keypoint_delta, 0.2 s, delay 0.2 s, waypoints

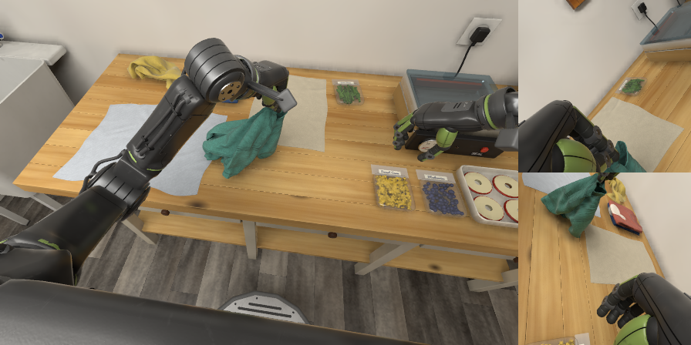R 331 414 332, 0 100 0, -73 0 69, 35, tips 15 22 124, 21 72 125, 4 72 125, -12 72 122, -27 74 109. L 35 366 414, 14 97 20, -54 24 -81, 0, tips 14 -49 122, 22 -48 125, 4 -52 126, -13 -47 122, -28 -49 109. Base. Head 8 56. Camera 1427, 0 83 55, 100 0 0

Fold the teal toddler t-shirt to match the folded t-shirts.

R508500506505501497496501501t500499500i500500500m500500500r500500500l500500500 L522515500496502494495503495t507465477i496523487m501514493r500500500l500500500 B500500500 E499500
